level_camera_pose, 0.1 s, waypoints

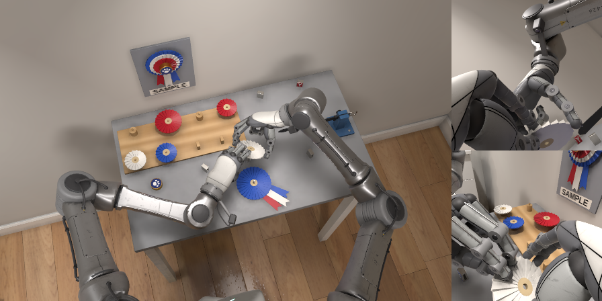R 68 1209 568, -26 85 -47, -87 0 50, 83, tips 11 1 134, 25 101 136, 7 101 135, -11 45 64. L 45 1194 541, 42 55 72, -27 83 -48, 1, tips 17 -41 133, 26 -58 136, 7 -58 135, -11 -47 60. Base. Camera 1328, -1 91 42, 100 1 0
R517802392474585453413500550083t500500500i500500500m500500500r500500500 L511798385542555572473583452001t500500500i500500500m500500500r500500500 B500500500

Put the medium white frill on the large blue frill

R517802392473585455414500550069t500508500i500498501m500495500r500500499 L511798385542555572473583452000 B499501500
